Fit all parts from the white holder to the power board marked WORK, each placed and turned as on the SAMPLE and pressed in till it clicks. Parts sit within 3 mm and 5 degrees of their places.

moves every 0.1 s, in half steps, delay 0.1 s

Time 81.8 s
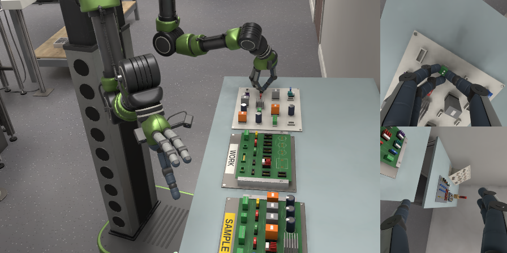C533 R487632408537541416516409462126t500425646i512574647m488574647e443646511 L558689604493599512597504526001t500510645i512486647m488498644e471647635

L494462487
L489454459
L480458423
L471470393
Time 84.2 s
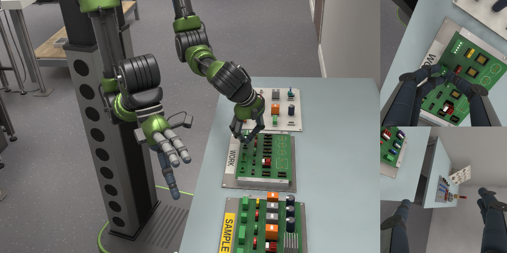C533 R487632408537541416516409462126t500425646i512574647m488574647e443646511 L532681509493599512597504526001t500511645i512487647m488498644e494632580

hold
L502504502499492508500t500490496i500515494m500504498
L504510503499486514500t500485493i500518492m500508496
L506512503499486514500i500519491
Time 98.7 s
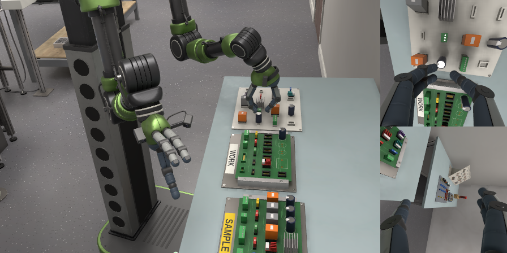C533 R486632408537541416516409462126t500425646i512574647m488574647e443646511 L548680550491600501598509482023t500521645i512480647m488480647e487647619

L497512508
hold
hold
hold
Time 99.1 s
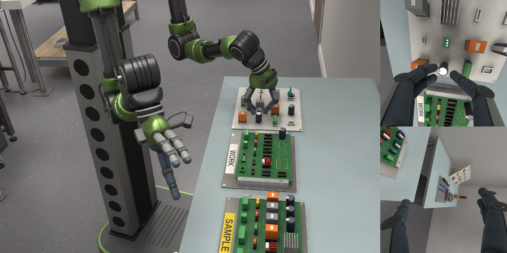C533 R487632408537541416516409462126t500425646i512574647m488574647e443646511 L548682550491600501598509482023t500521645i512480647m488480647e486647620

L500508502
L500518502
L500524502
L500522502
L500516502
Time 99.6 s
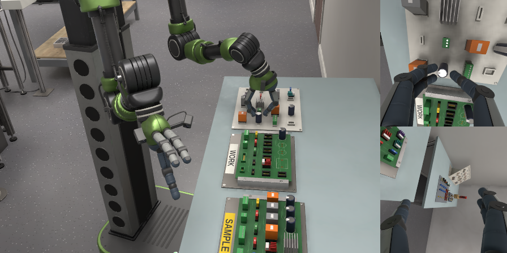C533 R487632408537541416516409462126t500425646i512574647m488574647e443646511 L548685550491600502598509482023t500521645i512480647m488480647e486647621

L498510502
hold
hold
hold
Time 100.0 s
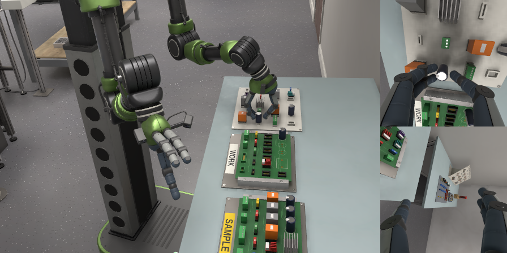C533 R487632408537541416516409462126t500425646i512574647m488574647e443646511 L548687550491600501598509482023t500521645i512480647m488480647e485647621

Lt500495500i500505500m500506500
hold
Lt500495500i500505500m500506500
Lt500499500i500506500m500505500
Lt500497499i500502499m500503499
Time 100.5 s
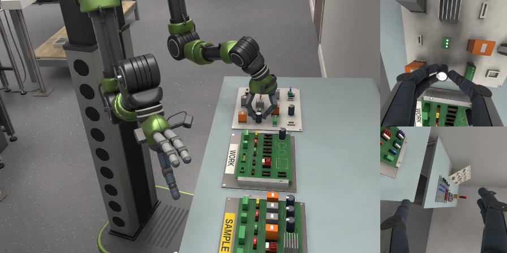C533 R487632408537541416516409462126t500425646i512574647m488574647e443646511 L548687550491600501598509482016t500517646i512484647m488485647e485647621

Lt500493497i500504498m500505498
Lt500490496i500505497m500506497
hold
L500496502i500507498m500507497
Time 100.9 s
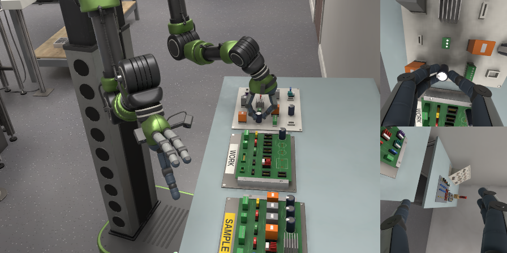C533 R487632408537541416516409462126t500425646i512574647m488574647e443646511 L548687550491600501598509482014t500516645i512485647m488486647e485647621

L500490502
L500480502
L499470504
L504462489
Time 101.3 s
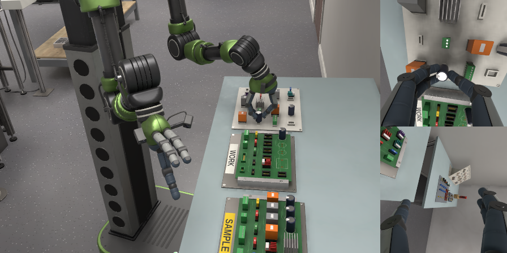C533 R487632408537541416516409462126t500425646i512574647m488574647e443646511 L548686550491600501598509482013t500516645i512485647m488486647e486647621

L513456462
L523456431
L530456406
L535458390
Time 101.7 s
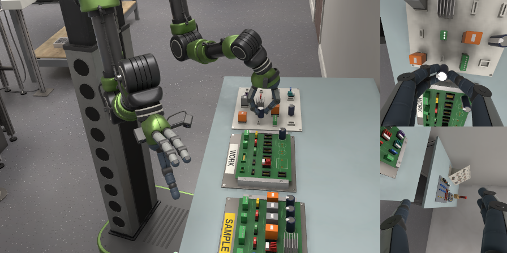C533 R487632408537541416516409462126t500425646i512574647m488574647e443646511 L550679545491600501598509482013t500516645i512485647m488486647e490646615

L536460385
L538468385
L538482385
L532508402
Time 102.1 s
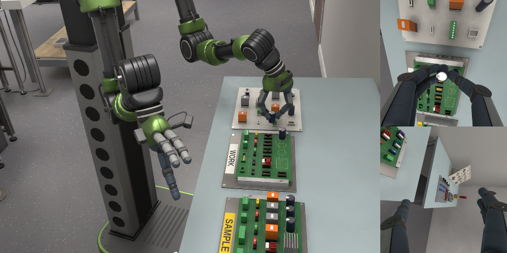C533 R487632408537541416516409462126t500425646i512574647m488574647e443646511 L556673525491600502598509482013t500516645i512485647m488486647e499640597

L523538431
L511550463
L504542489
L500522500
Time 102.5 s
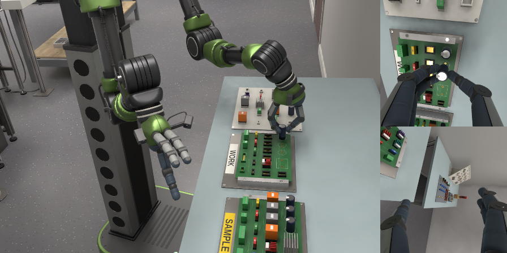C533 R487632408537541416516409462126t500425646i512574647m488574647e443646511 L560678510491600502598509482013t500516645i512485647m488486647e505633586

hold
hold
L500500502
hold
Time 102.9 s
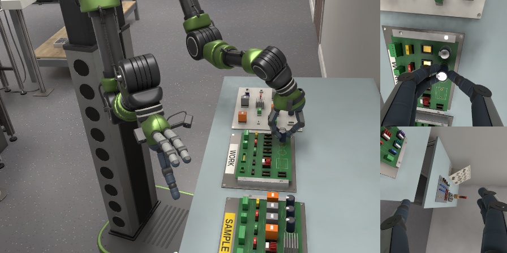C533 R487632408537541416516409462126t500425646i512574647m488574647e443646511 L560680510491600501598509482013t500516645i512485647m488486647e504633587

hold
L498506502502502500500t500487495i500511496m500511496
L498512502t500480491i500516493m500516493
L498514502502502502500
L500510502i500517493
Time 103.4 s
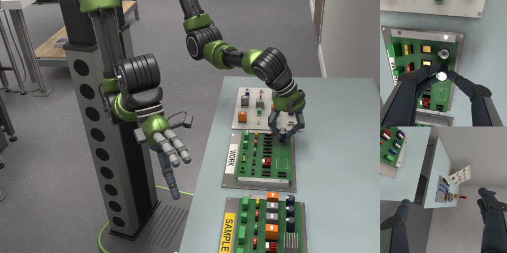C533 R487632408537541416516409462126t500425646i512574647m488574647e443646511 L560681510491600502598509481012t500515645i512485646m488487646e505633586

L500506502
hold
hold
hold
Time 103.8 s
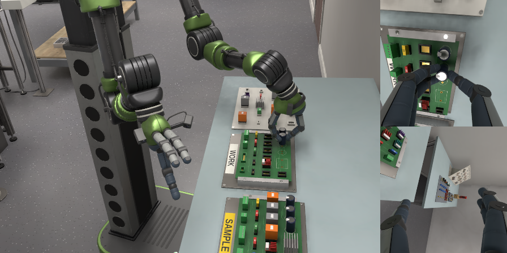C533 R487632408537541416516409462126t500425646i512574647m488574647e443646511 L561683510490599503598510481011t500515645i512486646m488487646e505633586

hold
L498500502500500498500
hold
L497504504
